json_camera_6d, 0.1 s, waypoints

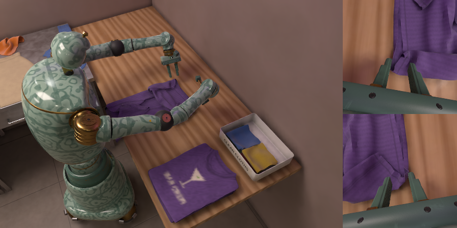R 131 -70 1505, -25 25 94, 81 -47 34, 34. L 15 -238 1653, 20 91 36, -94 28 -17, 34. Base. Camera 1984, -3 -64 -77
{"right": {"position": [0.131, -0.070, 1.505], "rotation": [-0.529, -0.844, 0.087, 0.812, -0.474, 0.340], "gripper": 0.034}, "left": {"position": [0.015, -0.238, 1.653], "rotation": [0.258, 0.307, -0.916, -0.944, 0.280, -0.172], "gripper": 0.034}, "base": [0.000, 0.000, 0.000]}

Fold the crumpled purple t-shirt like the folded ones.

{"right": {"position": [0.130, -0.083, 1.487], "rotation": [-0.576, -0.802, 0.158, 0.805, -0.524, 0.277], "gripper": 0.034}, "left": {"position": [0.014, -0.251, 1.637], "rotation": [0.247, 0.393, -0.886, -0.937, 0.329, -0.116], "gripper": 0.034}, "base": [-0.001, 0.000, 0.000]}
